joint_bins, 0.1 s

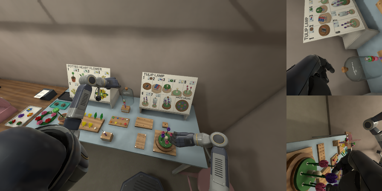R joints 48 7 -43 98 61 -98 -133, 400 -81 955, 50 43 -76, -59 80 6, 14, tips 15 28 124, 16 68 125, 7 45 63, -10 42 56, -22 42 51. L joints 66 48 -49 84 61 -68 -80, 581 422 1087, 52 35 -78, -55 83 0, 45, tips 15 -5 124, 15 -86 125, 6 -44 75, -10 -40 66, -22 -39 60. Torso joints 709. Base. Camera 110 27 1573, 67 22 -71, 32 -95 0

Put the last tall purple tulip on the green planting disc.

127 130 128 132 130 126 134 81 128 121 128 128 135 128 128 129 130 128 128 129 129 126 130 115 135 130 107 139 131 111 97 128 117 128 128 139 128 128 128 126 128 127 126 128 128 128 128 128 128 128
